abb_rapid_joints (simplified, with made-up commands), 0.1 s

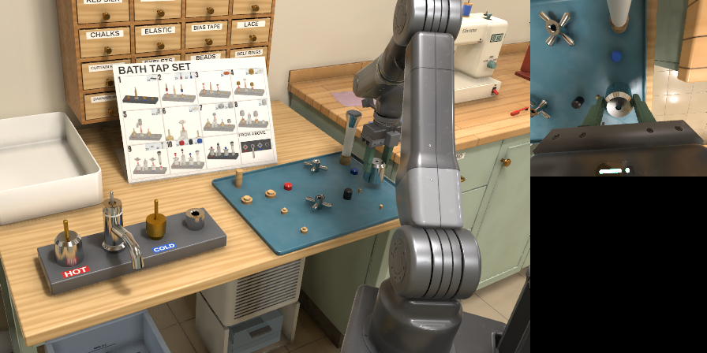R joints 69 48 74 0 57 -28, 202 -554 70, 1 0 -100, -66 -75 0, 50. Torso joints 426. Camera 158 769 760, 22 -83 -51, -95 -30 9
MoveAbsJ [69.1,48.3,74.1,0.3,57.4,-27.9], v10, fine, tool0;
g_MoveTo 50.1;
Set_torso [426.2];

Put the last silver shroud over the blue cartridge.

MoveAbsJ [64.5,44.0,78.8,0.3,57.0,-23.5], v300, fine, tool0;
g_MoveTo 40.1;
